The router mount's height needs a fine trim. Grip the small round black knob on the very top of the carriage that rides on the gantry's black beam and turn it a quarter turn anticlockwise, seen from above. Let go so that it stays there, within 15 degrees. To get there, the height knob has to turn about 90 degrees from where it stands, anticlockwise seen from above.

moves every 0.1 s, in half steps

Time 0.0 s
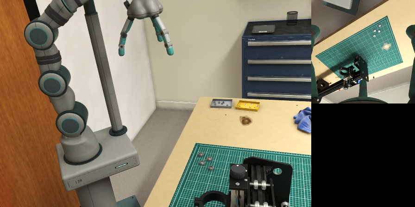C527 R481575510500600500598500517184t500394679i591553679m409553679e385552516

Rt500501500i499500500m501500500
R501500496t500512500i490494500m510494500
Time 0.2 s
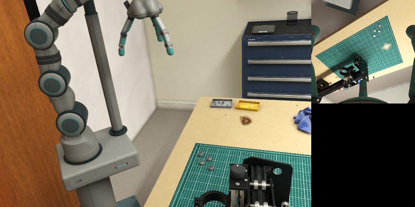C527 R481575509500600500598500517184t500396679i590552679m410552679e385552516

R503500489499502498500
R506500477499504496500t500510499i491495499m509495499
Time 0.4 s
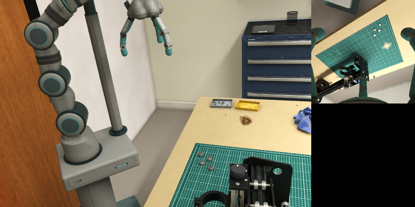C527 R482575508501600500599499517171t500405679i582548680m418548680e385552516

R510502464498506494500t500507499i491495499m509495499
R514504450496506493500t500506500i490494500m510494500
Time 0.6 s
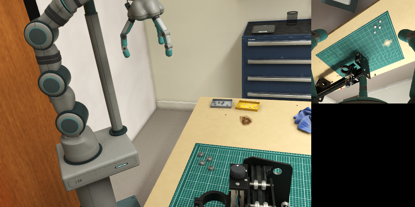C527 R483576503503600499599497514156t500411679i576544679m424544679e385552517

R517504439496508493500t500506500i490494500m510494500
R522506427495510491500t500506500i489494500m511494500
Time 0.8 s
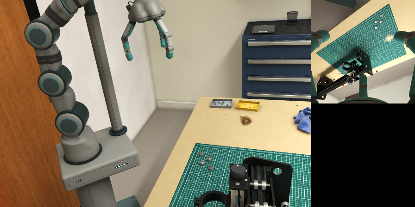C527 R485576496506600498599494511144t500415679i569540679m431540679e386552517

R524510420495512489500t500507500i490494500m510494500
R526510413492514488500t500508500i490494500m510494500
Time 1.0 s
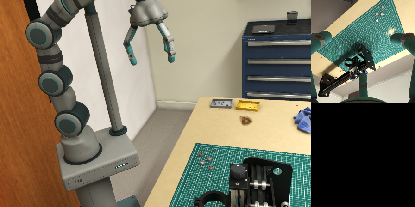C527 R488577486510599496599490506131t500419679i563536679m437536679e387552517

R529512408492514486500t500509500i490494500m510494500
R530514405492512486500t500509500i496497500m504497500
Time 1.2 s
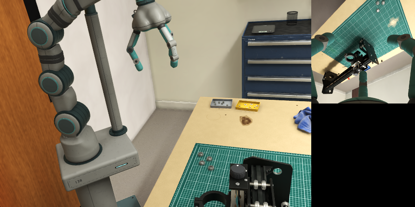C527 R492579476515599492599485501118t500425679i557533679m443533679e389552517

R530516405492514486500t500509500i496498500m504497500
R533518407493514485500t500509500i497498500m503498500
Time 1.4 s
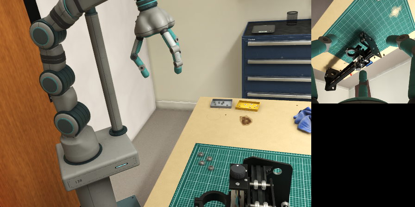C527 R495581465519598489598480497112t500431679i556532679m444532679e392552516

R534520406493514485500t500509500
R534522406492514486500t500503500i494497500m506497500
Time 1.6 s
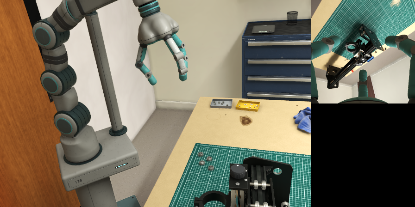C527 R499583454524596486597475492105t500437679i554531679m446531679e395552515

R535526408492514486500t500509499i485492498m515492498
R534528411492514486500t500504500i496498500m504498500
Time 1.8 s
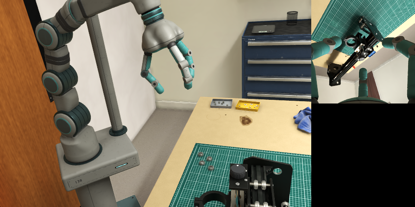C527 R502585447527595484595471489096t500438679i548528678m452528678e398553513

R536532410492514486500t500500501i505503500m495503500
R536534412492514486500t500497501
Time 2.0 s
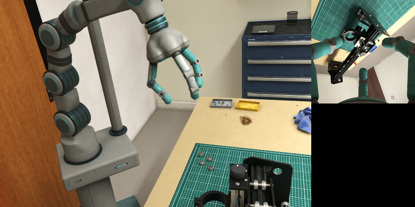C527 R507590434531593479592465484097t500439679i550529679m450529679e401554511

R537536416492514486500t500498500
R538538420492514486500
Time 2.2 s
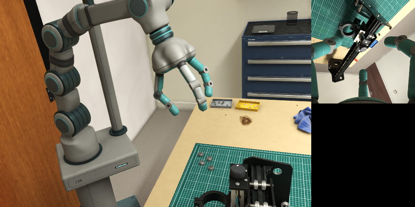C527 R511594424534590475589460480102t500439679i553531678m447530678e405554508

R537540422493514485500
R536540431494512487500
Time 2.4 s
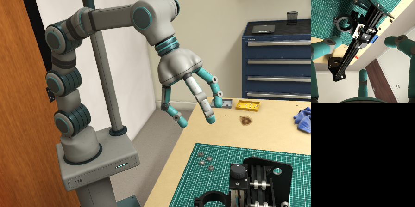C527 R515598416537588472586456476103t500438679i553531678m447530678e408556505

R532538440493512490500
R527534452495510491500
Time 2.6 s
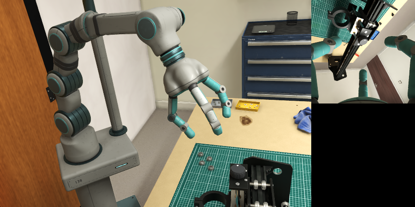C527 R519603409539586468584453473103t500438679i553531678m447530678e411557503

R523528460495508491500
R517520472496506493500
